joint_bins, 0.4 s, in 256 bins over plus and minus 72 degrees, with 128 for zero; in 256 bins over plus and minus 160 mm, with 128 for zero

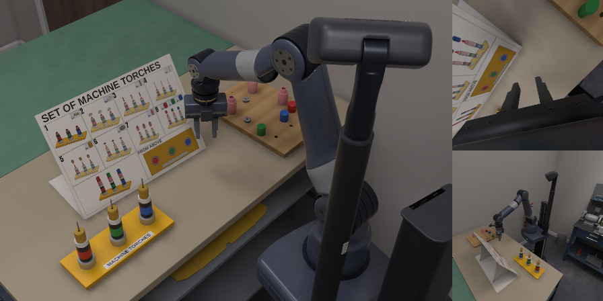R joints -11 33 83 0 64 38, 515 92 124, 1 1 -100, -45 -89 -1, 35. Torso joints 520. Base. Camera -514 693 1147, 62 -40 -67, -54 -84 0

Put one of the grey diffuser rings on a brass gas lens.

147 138 118 128 128 95 80 128 128 128 128
